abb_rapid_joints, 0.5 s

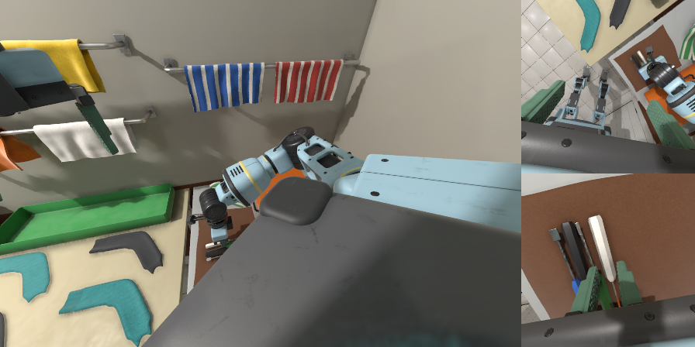R joints 89 50 -106 105 70 -67 11, 416 -262 808, 0 -1 -100, 77 -64 1, 24. L joints 128 -3 -73 67 -74 112 -104, 427 -61 1279, 0 0 -100, 0 -100 0, 110. Torso joints 485. Base. Head -54 40. Camera 105 -69 1417, 45 -62 -64, -81 -58 0
T_ROB_R: MoveAbsJ [88.8,49.5,-106.1,104.8,70.4,-66.5,10.5], vmax, fine, tool0;
T_ROB_R: g_MoveTo 24.1;
T_ROB_L: MoveAbsJ [128.0,-3.1,-73.2,66.6,-73.9,112.3,-103.7], vmax, fine, tool0;
T_ROB_L: g_MoveTo 110.0;
Set_torso [484.9];
Set_base [0.0,0.0,0.0];
Set_head [-54.3,40.1];

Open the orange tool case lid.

T_ROB_R: MoveAbsJ [89.7,50.3,-105.6,106.1,70.9,-67.6,10.7], vmax, fine, tool0;
T_ROB_R: g_MoveTo 21.8;
Set_base [-0.1,0.1,0.0];
